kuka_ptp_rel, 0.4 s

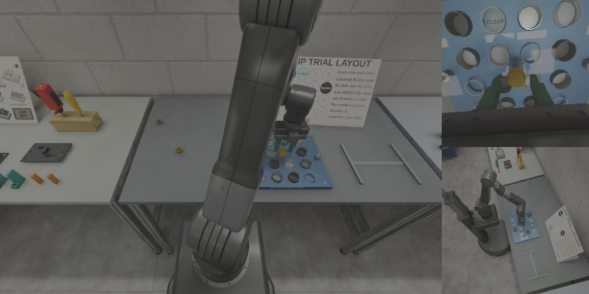R joints 26 34 100 0 46 -26, 414 -242 88, 0 0 -100, 0 -100 0, 46. Torso joints 451. Base. Head 0 49. Camera -90 -2 670, 66 0 -75, 0 -100 0

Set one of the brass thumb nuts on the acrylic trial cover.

PTP_REL {A1 -9.23, A2 -5.81, A3 2.73, A4 -0.06, A5 3.06, A6 9.27}
